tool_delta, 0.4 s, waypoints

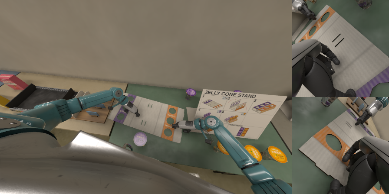R 226 662 215, -10 99 4, -94 -10 32, 29, tips 16 16 107, 16 77 107, 6 44 74. L -102 654 327, -9 100 4, -94 -9 32, 41, tips 15 -7 118, 15 -82 116, 6 -43 74. Base. Head 19 53. Camera 666, 0 80 60, 100 0 0

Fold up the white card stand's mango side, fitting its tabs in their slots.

R498501500500500500500t500500500i500500500m500500500 L504505517495501501506t499500501i500489505m500500500 B500500500
